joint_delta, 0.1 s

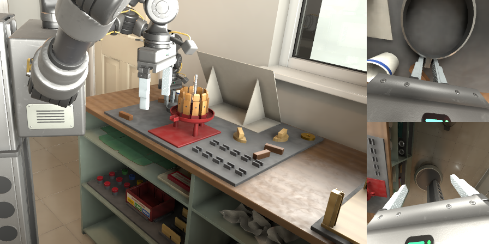R joints 161 52 -113 141 -79 53 -150, 300 -320 327, 0 0 -100, -57 -82 0, 110. L joints 106 54 -126 90 -67 10 -119, 518 477 27, 0 0 -100, -89 -45 0, 23. Torso joints 680. Base. Camera 149 -1120 598, 25 89 -38, 97 -24 8

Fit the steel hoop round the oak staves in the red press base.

R501501500501500500500500 L498504501506505492503477
